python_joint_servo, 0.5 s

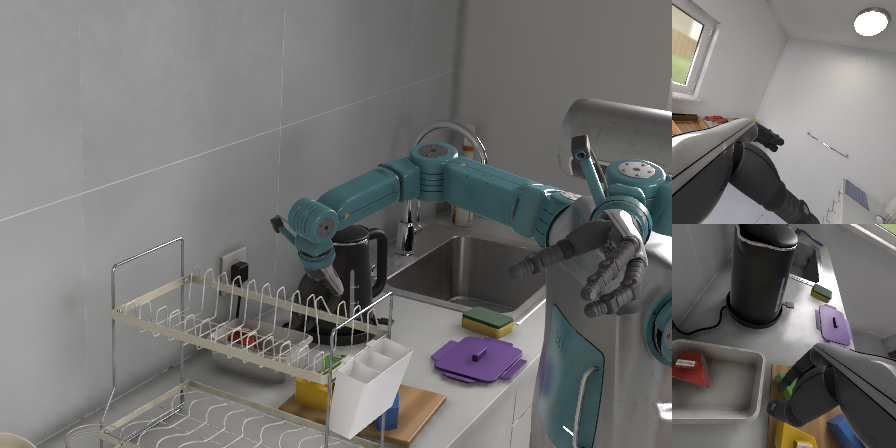R joints 107 62 -111 95 -92 95 13, 470 -428 131, 41 -1 -91, -84 -38 -38, 6, tips 16 31 124, 16 62 126, 6 43 74. L joints 31 130 10 130 -116 92 -20, 387 478 563, 89 30 -34, 27 -95 -13, 96, tips 15 12 123, 21 -106 124, 4 -106 125. Torso joints 328. Base. Camera 816 1446 956, -20 -93 -32, -98 19 5
right.servo_j([1.871, 1.076, -1.931, 1.658, -1.603, 1.652, 0.230])
right.gripper.move(0.006)
right.move_thumb(0.016, 0.031, 0.124)
right.move_index(0.016, 0.062, 0.126)
right.move_middle(0.006, 0.043, 0.074)
left.servo_j([0.549, 2.277, 0.178, 2.269, -2.021, 1.599, -0.349])
left.gripper.move(0.096)
left.move_thumb(0.015, 0.012, 0.123)
left.move_index(0.021, -0.106, 0.124)
left.move_middle(0.004, -0.106, 0.125)
torso.move(0.328)
base.move(0.000, 0.000, 0.000)

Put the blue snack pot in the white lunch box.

right.servo_j([1.817, 1.127, -1.840, 1.770, -1.279, 1.630, 0.478])
